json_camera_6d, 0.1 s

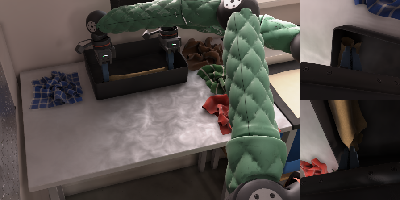R 78 -131 1479, 7 88 47, -29 -43 86, 2. L -164 -84 1424, 7 88 46, -28 -43 86, 3. Camera 943, 0 -75 -66
{"right": {"position": [0.078, -0.131, 1.479], "rotation": [-0.955, 0.191, -0.227, -0.289, -0.430, 0.855], "gripper": 0.002}, "left": {"position": [-0.164, -0.084, 1.424], "rotation": [-0.957, 0.193, -0.217, -0.281, -0.428, 0.859], "gripper": 0.003}}

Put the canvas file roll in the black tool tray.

{"right": {"position": [0.078, -0.139, 1.475], "rotation": [-0.955, 0.191, -0.227, -0.289, -0.428, 0.856], "gripper": 0.000}, "left": {"position": [-0.164, -0.092, 1.420], "rotation": [-0.957, 0.194, -0.216, -0.281, -0.426, 0.860], "gripper": 0.003}}
